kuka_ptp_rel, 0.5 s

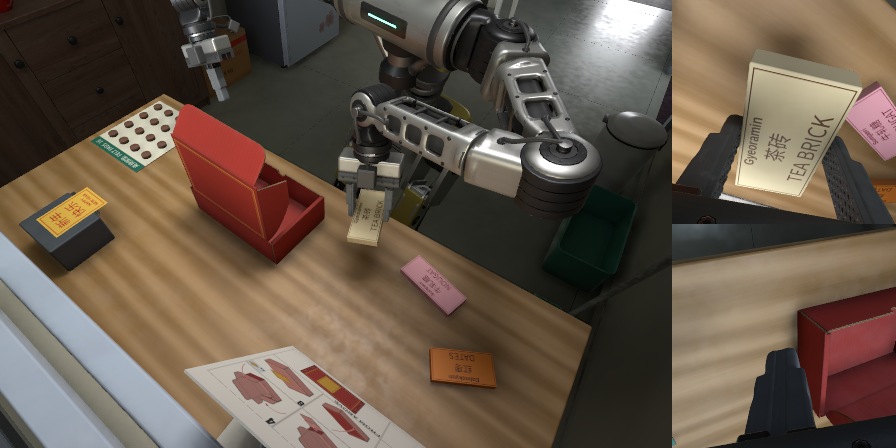R joints 114 87 -116 124 -72 68 -165, 346 -271 161, 9 43 -90, -34 86 38, 0. L joints 93 48 -102 138 74 -95 122, 316 192 122, 17 22 -96, -53 84 10, 58. Torso joints 383. Base. Camera 687 496 699, -41 -45 -79, -74 67 1

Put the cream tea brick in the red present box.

R: PTP_REL {A1 0.05, A2 0.01, A3 0.05, A4 0.02, A5 0.04, A6 0.08, A7 0.03}
L: PTP_REL {A1 -1.37, A2 -18.98, A3 1.36, A4 -6.64, A5 -7.05, A6 4.80, A7 -7.15}
L: GRIP(55.2)
